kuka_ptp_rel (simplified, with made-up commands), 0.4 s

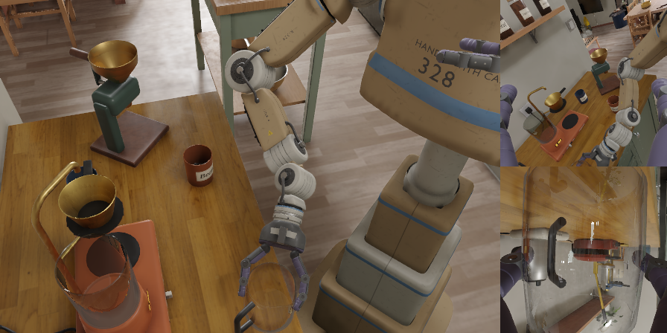R joints 41 34 -93 93 27 -35 -32, 502 -133 69, 82 34 -46, -38 93 1, 92, tips 0 -55 146, 0 54 147. L joints 156 34 -146 135 34 4 -172, 279 -12 562, 8 -99 -14, -93 -2 -37, 126, tips 0 75 146, 0 -74 147. Torso joints 681. Camera 845 75 897, -53 -40 -75, -61 79 0

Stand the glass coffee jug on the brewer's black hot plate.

R: PTP_REL {A1 2.33, A2 5.27, A3 -0.03, A4 6.79, A5 -0.54, A6 -3.86, A7 1.07}
R: GRIP(77.3)
L: PTP_REL {A1 0.13, A2 0.01, A3 0.04, A4 0.01, A5 -0.03, A6 0.00, A7 0.13}
